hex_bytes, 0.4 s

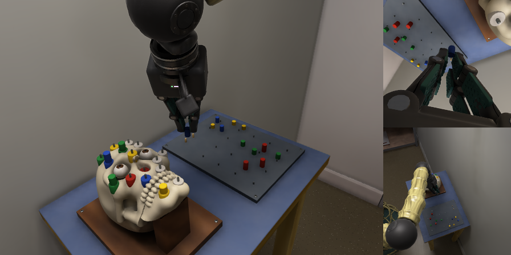R -19 254 436, 5 90 43, -99 0 13, 10. Camera 414, -3 54 84, 100 5 0

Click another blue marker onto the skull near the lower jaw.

B449614CB800800800FFF
